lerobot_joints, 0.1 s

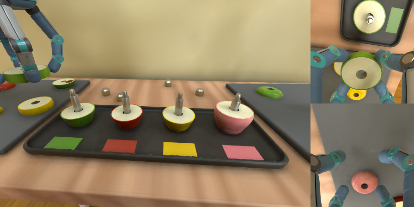R joints 98 93 -99 137 98 -72 114, 318 -329 67, -1 1 -100, 60 -80 -1, 59, tips 0 -36 123, 36 0 123, 0 36 124, -36 0 124. L joints 102 63 -89 124 -77 75 -52, 370 180 98, 0 -1 -100, -67 -75 1, 50, tips 0 31 123, 32 0 123, 0 -33 123, -31 0 123. Torso joints 388. Base. Head -2 30. Camera 168 -3 154, 86 -3 -50, -3 -100 0
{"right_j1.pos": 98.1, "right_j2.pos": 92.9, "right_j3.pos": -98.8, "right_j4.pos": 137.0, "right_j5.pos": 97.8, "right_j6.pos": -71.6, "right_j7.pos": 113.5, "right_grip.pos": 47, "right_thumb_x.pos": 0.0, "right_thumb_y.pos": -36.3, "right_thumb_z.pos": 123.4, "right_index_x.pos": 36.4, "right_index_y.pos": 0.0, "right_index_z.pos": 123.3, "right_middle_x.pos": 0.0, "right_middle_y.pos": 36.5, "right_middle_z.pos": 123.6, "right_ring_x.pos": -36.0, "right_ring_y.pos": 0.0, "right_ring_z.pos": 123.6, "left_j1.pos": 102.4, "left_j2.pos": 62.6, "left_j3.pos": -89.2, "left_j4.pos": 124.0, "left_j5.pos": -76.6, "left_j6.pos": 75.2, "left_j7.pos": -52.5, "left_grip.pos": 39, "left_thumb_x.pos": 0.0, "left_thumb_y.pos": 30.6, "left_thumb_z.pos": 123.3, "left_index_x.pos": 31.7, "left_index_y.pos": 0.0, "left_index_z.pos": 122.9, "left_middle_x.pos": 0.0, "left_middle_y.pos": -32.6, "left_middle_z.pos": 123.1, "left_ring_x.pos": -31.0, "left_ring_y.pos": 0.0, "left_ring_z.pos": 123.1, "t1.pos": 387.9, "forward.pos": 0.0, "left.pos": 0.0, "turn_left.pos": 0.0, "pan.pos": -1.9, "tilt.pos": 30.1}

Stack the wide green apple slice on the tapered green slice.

{"right_j1.pos": 95.8, "right_j2.pos": 98.9, "right_j3.pos": -100.2, "right_j4.pos": 135.5, "right_j5.pos": 96.4, "right_j6.pos": -71.5, "right_j7.pos": 103.2, "right_grip.pos": 47, "right_thumb_x.pos": 0.0, "right_thumb_y.pos": -36.4, "right_thumb_z.pos": 123.4, "right_index_x.pos": 35.9, "right_index_y.pos": 0.0, "right_index_z.pos": 123.3, "right_middle_x.pos": 0.0, "right_middle_y.pos": 36.2, "right_middle_z.pos": 123.6, "right_ring_x.pos": -35.7, "right_ring_y.pos": 0.0, "right_ring_z.pos": 123.6, "left_j1.pos": 104.7, "left_j2.pos": 58.5, "left_j3.pos": -89.2, "left_j4.pos": 123.5, "left_j5.pos": -75.5, "left_j6.pos": 74.6, "left_j7.pos": -47.2, "left_grip.pos": 28, "left_thumb_x.pos": 0.0, "left_thumb_y.pos": 27.8, "left_thumb_z.pos": 121.7, "left_index_x.pos": 27.3, "left_index_y.pos": 0.0, "left_index_z.pos": 121.7, "left_middle_x.pos": 0.0, "left_middle_y.pos": -29.1, "left_middle_z.pos": 122.6, "left_ring_x.pos": -26.6, "left_ring_y.pos": 0.0, "left_ring_z.pos": 121.8, "t1.pos": 387.8, "forward.pos": 0.3, "left.pos": 0.0, "turn_left.pos": 0.0, "pan.pos": -1.7, "tilt.pos": 30.0}
